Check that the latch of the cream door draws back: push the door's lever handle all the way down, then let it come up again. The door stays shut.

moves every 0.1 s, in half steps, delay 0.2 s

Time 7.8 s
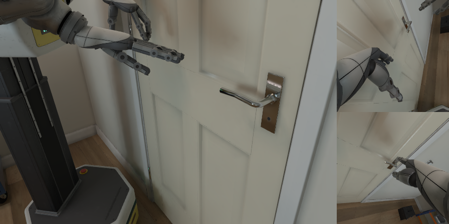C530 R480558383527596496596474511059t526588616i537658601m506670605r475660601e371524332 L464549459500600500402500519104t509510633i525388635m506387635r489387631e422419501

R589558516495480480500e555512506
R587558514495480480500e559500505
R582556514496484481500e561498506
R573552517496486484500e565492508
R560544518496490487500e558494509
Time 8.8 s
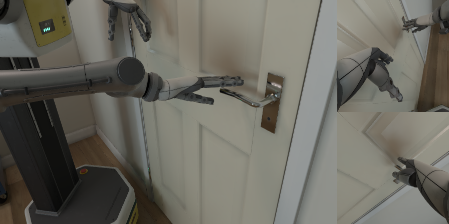C530 R518584390550587500581454536059t526588616i537658601m506670605r475660601e400533337 L464548460500600500402500519104t509510633i525388635m506387635r489387631e422419501

Re504500502
hold
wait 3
R496496504
hold
hold
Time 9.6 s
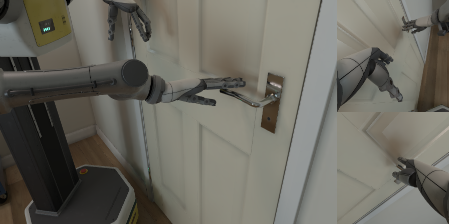C530 R519585390550586500580453537059t526588616i537658601m506670605r475660601e401534338 L464548460500600500402500519104t509510633i525388635m506387635r489387631e422419501

R498500504
R500510506e506498500
R501522504499500499500e511500503
R503530500493500496500
R506534497489500494500
